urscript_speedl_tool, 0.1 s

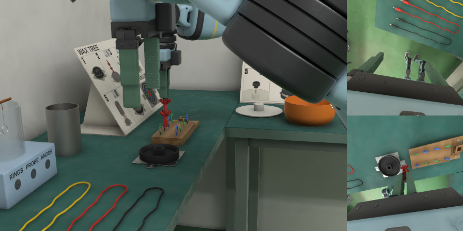R -31 257 1210, 0 100 1, 27 -1 96, 9. L -45 124 617, 0 100 0, 17 0 99, 110. Base. Camera 416, -1 26 97, 100 2 0

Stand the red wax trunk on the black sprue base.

speedl(in_tool([-0.008, -0.194, 0.041, 0.00, 0.00, 0.00]), a=5) # right
rq_move(241) # right
speedl(in_tool([0.000, 0.000, 0.000, 0.00, 0.00, 0.00]), a=5) # left
rq_move(0) # left
set_base([0.000, 0.000, 0.00])
